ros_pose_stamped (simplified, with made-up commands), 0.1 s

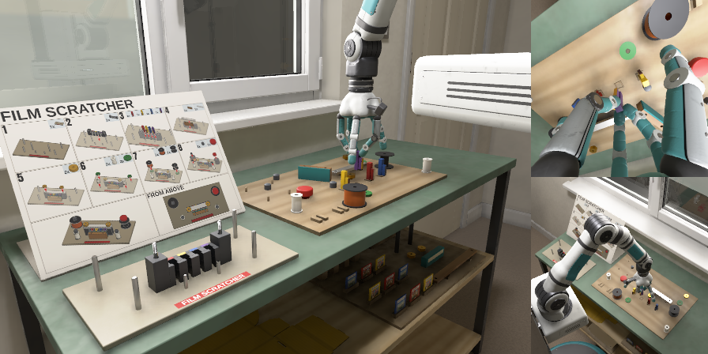R 543 23 861, 0 0 -100, 88 47 0, 8, tips 0 -12 146, 90 -30 145, 7 10 146, -7 10 146, -90 -29 145. Base. Camera -280 626 1103, 88 -37 -29, -39 -92 -2
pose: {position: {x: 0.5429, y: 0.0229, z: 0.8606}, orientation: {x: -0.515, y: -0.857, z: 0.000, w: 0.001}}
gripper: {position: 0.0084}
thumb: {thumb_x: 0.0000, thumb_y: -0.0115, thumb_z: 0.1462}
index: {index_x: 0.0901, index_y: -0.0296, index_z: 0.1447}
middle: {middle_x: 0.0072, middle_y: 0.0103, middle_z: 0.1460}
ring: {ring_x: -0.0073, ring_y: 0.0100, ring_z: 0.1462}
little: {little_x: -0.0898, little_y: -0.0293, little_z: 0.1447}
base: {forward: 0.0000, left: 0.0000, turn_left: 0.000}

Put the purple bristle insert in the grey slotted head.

pose: {position: {x: 0.5392, y: 0.0295, z: 0.9009}, orientation: {x: -0.515, y: -0.857, z: 0.000, w: 0.001}}
gripper: {position: 0.0000}
thumb: {thumb_x: 0.0000, thumb_y: -0.0034, thumb_z: 0.1418}
index: {index_x: 0.0892, index_y: -0.0286, index_z: 0.1447}
middle: {middle_x: 0.0028, middle_y: 0.0047, middle_z: 0.1426}
ring: {ring_x: -0.0025, ring_y: 0.0043, ring_z: 0.1421}
little: {little_x: -0.0895, little_y: -0.0291, little_z: 0.1449}
base: {forward: -0.0001, left: -0.0002, turn_left: 0.000}
